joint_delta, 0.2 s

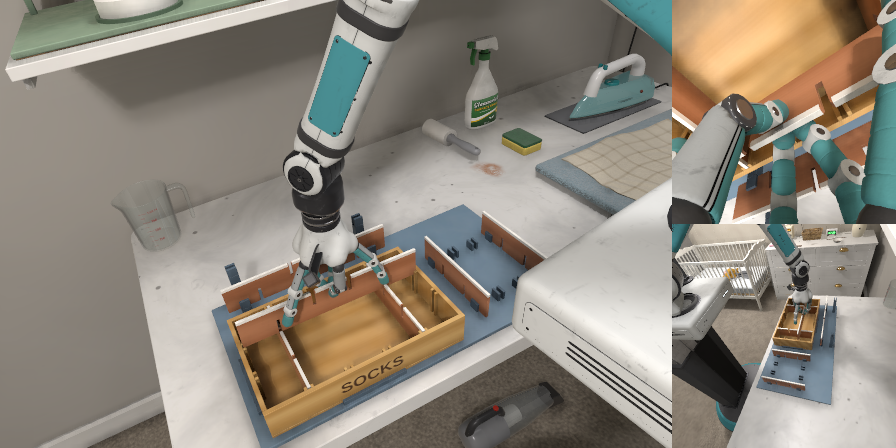R joints -30 44 108 1 26 36, 498 259 123, 3 2 -100, 99 -11 3, 1, tips 0 -8 146, 94 -31 143, 6 7 147, -5 7 147, -89 -29 145. Torso joints 798. Camera -40 501 712, 71 -36 -61, -53 -84 -13

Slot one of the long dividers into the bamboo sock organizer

R494508494475502528511t500522484i500500500m488485487r515479482l499500500
